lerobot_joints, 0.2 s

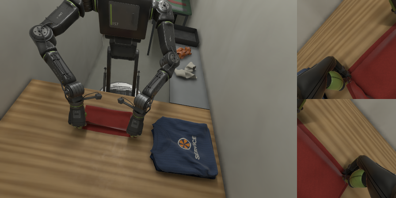R joints 75 29 -97 69 66 -55 45, 589 -170 33, -26 -2 -97, 96 6 -26, 0, tips 15 47 123, 22 54 127, 5 49 126, -13 47 122, -28 49 109. L joints 65 12 -72 49 57 -62 19, 623 90 33, -25 9 -96, -92 29 26, 0, tips 13 -44 123, 21 -50 126, 2 -50 126, -13 -47 122, -28 -49 109. Torso joints 445. Base. Camera 999 29 827, -60 16 -79, 4 98 17
{"right_j1.pos": 74.7, "right_j2.pos": 29.2, "right_j3.pos": -97.0, "right_j4.pos": 68.7, "right_j5.pos": 66.1, "right_j6.pos": -55.3, "right_j7.pos": 45.1, "right_grip.pos": 0, "right_thumb_x.pos": 15.4, "right_thumb_y.pos": 46.7, "right_thumb_z.pos": 123.3, "right_index_x.pos": 22.4, "right_index_y.pos": 53.8, "right_index_z.pos": 126.7, "right_middle_x.pos": 4.8, "right_middle_y.pos": 48.8, "right_middle_z.pos": 125.6, "right_ring_x.pos": -12.8, "right_ring_y.pos": 46.9, "right_ring_z.pos": 121.6, "right_little_x.pos": -28.1, "right_little_y.pos": 49.3, "right_little_z.pos": 109.4, "left_j1.pos": 65.2, "left_j2.pos": 12.1, "left_j3.pos": -72.3, "left_j4.pos": 48.6, "left_j5.pos": 56.7, "left_j6.pos": -61.9, "left_j7.pos": 18.8, "left_grip.pos": 0, "left_thumb_x.pos": 12.6, "left_thumb_y.pos": -44.4, "left_thumb_z.pos": 122.7, "left_index_x.pos": 20.9, "left_index_y.pos": -49.9, "left_index_z.pos": 125.5, "left_middle_x.pos": 2.2, "left_middle_y.pos": -50.2, "left_middle_z.pos": 126.0, "left_ring_x.pos": -12.5, "left_ring_y.pos": -47.3, "left_ring_z.pos": 121.7, "left_little_x.pos": -27.7, "left_little_y.pos": -49.1, "left_little_z.pos": 109.2, "t1.pos": 444.6, "forward.pos": 0.0, "left.pos": 0.0, "turn_left.pos": 0.0}

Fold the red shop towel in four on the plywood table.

{"right_j1.pos": 74.7, "right_j2.pos": 29.2, "right_j3.pos": -97.0, "right_j4.pos": 68.7, "right_j5.pos": 66.1, "right_j6.pos": -55.3, "right_j7.pos": 45.0, "right_grip.pos": 0, "right_thumb_x.pos": 16.4, "right_thumb_y.pos": 53.7, "right_thumb_z.pos": 118.3, "right_index_x.pos": 20.4, "right_index_y.pos": 47.8, "right_index_z.pos": 123.7, "right_middle_x.pos": 3.8, "right_middle_y.pos": 52.8, "right_middle_z.pos": 123.6, "right_ring_x.pos": -12.8, "right_ring_y.pos": 56.9, "right_ring_z.pos": 122.6, "right_little_x.pos": -29.1, "right_little_y.pos": 57.3, "right_little_z.pos": 110.4, "left_j1.pos": 65.2, "left_j2.pos": 12.1, "left_j3.pos": -72.4, "left_j4.pos": 48.6, "left_j5.pos": 56.7, "left_j6.pos": -61.9, "left_j7.pos": 18.8, "left_grip.pos": 0, "left_thumb_x.pos": 16.6, "left_thumb_y.pos": -51.4, "left_thumb_z.pos": 118.7, "left_index_x.pos": 20.9, "left_index_y.pos": -47.9, "left_index_z.pos": 124.5, "left_middle_x.pos": 4.2, "left_middle_y.pos": -52.2, "left_middle_z.pos": 124.0, "left_ring_x.pos": -12.5, "left_ring_y.pos": -55.3, "left_ring_z.pos": 121.7, "left_little_x.pos": -28.7, "left_little_y.pos": -56.1, "left_little_z.pos": 110.2, "t1.pos": 444.6, "forward.pos": 0.0, "left.pos": 0.0, "turn_left.pos": 0.0}
